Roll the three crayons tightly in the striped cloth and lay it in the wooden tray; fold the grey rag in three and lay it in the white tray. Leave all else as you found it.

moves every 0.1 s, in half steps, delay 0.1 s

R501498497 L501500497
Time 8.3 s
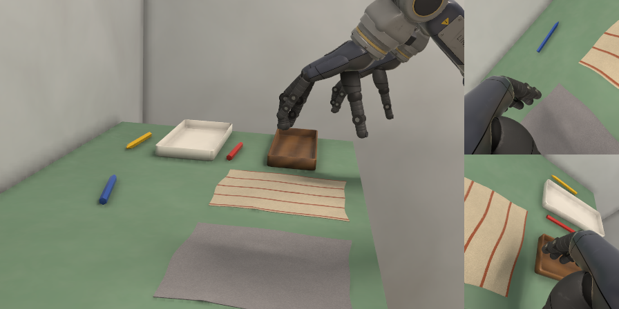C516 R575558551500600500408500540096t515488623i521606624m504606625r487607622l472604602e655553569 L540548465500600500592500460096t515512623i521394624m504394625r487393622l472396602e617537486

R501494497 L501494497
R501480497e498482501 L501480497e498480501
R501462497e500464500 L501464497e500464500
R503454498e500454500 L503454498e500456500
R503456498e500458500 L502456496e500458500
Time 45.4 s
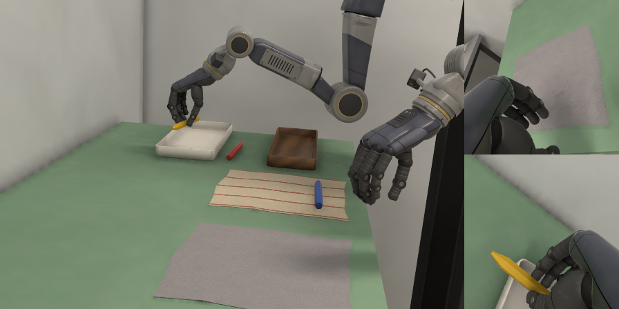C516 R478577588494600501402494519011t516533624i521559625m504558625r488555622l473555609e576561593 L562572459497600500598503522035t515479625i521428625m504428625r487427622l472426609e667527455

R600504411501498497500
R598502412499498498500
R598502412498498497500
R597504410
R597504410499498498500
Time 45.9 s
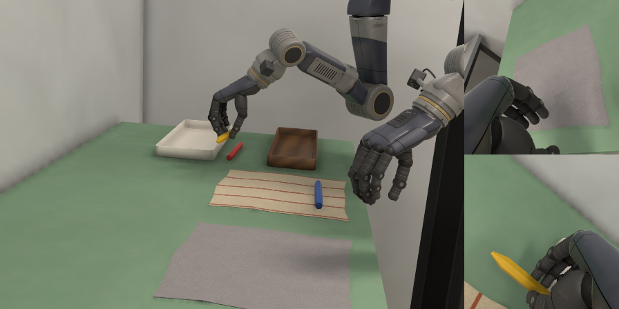C516 R504577564495600501402495518011t516533624i521559625m504558625r488555622l473555609e591560601 L562572459497600500598503522035t515479625i521428625m504428625r487427622l472426609e667527455

R598504412t498514496
R598502412501498497500
R595504414
R582510427499498498500
R565520442499498498500
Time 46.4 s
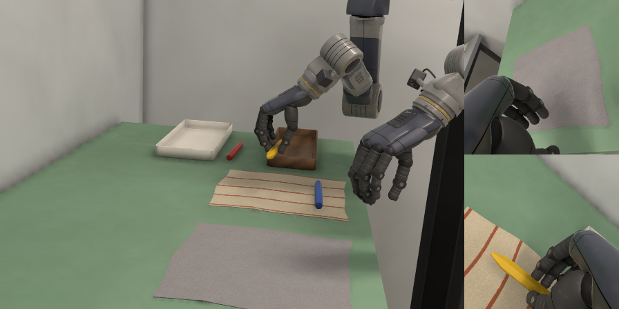C516 R530578540496600501401496517011t516532624i521559625m504558625r488555622l473555609e585560602 L562572459497600500598503522035t515479625i521428625m504428625r487427622l472426609e667527455

R543532463
R523542481
R509548492
R504550500
R502546503
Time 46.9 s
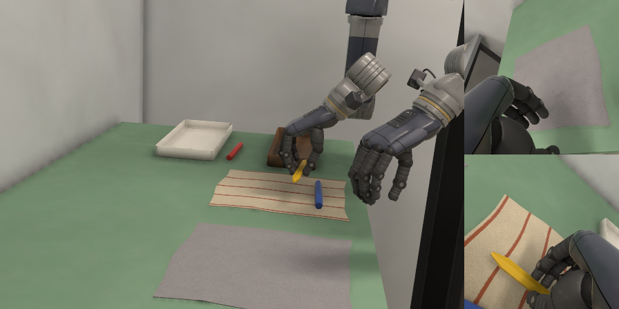C516 R541588530497600501401497516011t515532624i521559625m504558625r488555622l473555609e582561600 L562572459497600500598503522035t515479625i521428625m504428625r487427622l472426609e667527455

R501540502
R501522502
hold
hold
R501500502
hold
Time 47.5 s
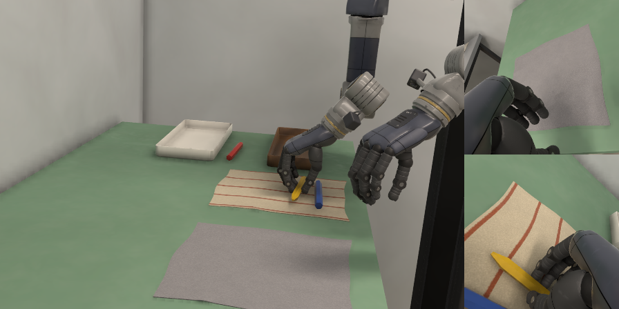C516 R541596530497600500401497516011t515532624i521559625m504558625r488555622l473555609e584560602 L562572459497600500598503522035t515479625i521428625m504428625r487427622l472426609e667527455

Rt499507498i500496499m500499499r500498499
R499496503t500501500i500499500m500499500r500499500
Rt500498500i500502500m500502500r500502500l500502500
R501496502t500497500i500503500m500503500r500503500l500503500
R501484502t500497500i500504500m500504500r500505500l500505500
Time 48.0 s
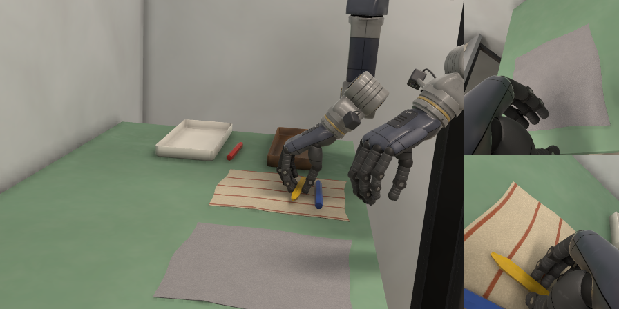C516 R541596530497600501401497516014t516530625i521560625m504559625r488556622l473556609e584560602 L562572459497600500598503522035t515479625i521428625m504428625r487427622l472426609e667527455

R501464502t500493500i500508500m500509500r500512500l500508500
R501444502t500486500i500515500m500516500r500516500l498519501
R501428502t499480500i500521500m500522500r500520500l498524501
R501430502m500517500l499521500
R502444503r500513499l502512499
